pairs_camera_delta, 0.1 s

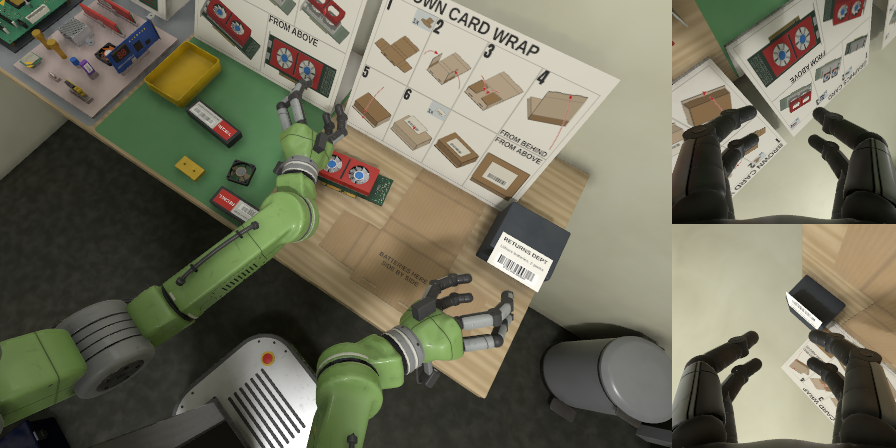R 227 114 560, 85 -33 42, -50 -23 83, 55, tips 18 -36 146, 18 36 147, -18 36 147, -18 -36 147. L -36 -231 692, 15 -88 45, -72 -41 -56, 62, tips 18 39 146, 18 -38 146, -18 -38 146, -18 38 146. Base. Camera 717, 2 -35 -94

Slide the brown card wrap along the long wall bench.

R: position x=+1 y=-27 z=+4 rotation rx=-6.1 ry=+8.9 rz=-14.3 grip=+1 thumb thumb_x=+0 thumb_y=+0 thumb_z=+0 index index_x=+0 index_y=+0 index_z=+0 middle middle_x=+0 middle_y=+0 middle_z=+0 ring ring_x=+0 ring_y=+0 ring_z=+0 | L: position x=-2 y=-26 z=+3 rotation rx=+9.0 ry=-9.2 rz=+12.9 grip=+1 thumb thumb_x=+0 thumb_y=+0 thumb_z=+0 index index_x=+0 index_y=+0 index_z=+0 middle middle_x=+0 middle_y=+0 middle_z=+0 ring ring_x=+0 ring_y=+0 ring_z=+0
